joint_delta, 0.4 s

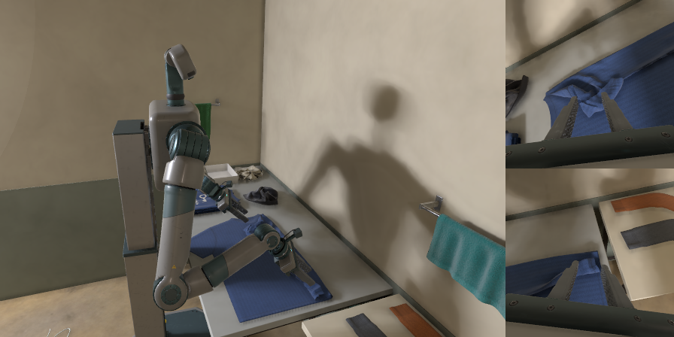R joints -18 22 7 132 -162 72 -153, 466 -353 107, 66 1 -75, -21 -96 -20, 48. L joints 14 35 -85 141 -29 -103 63, 353 126 111, 71 0 -71, -18 -96 -19, 50. Torso joints 849. Base. Camera -20 -1238 900, 27 89 -36, 96 -28 2

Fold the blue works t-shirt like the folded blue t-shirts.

R581480506493513652590503 L585513531524689469377500
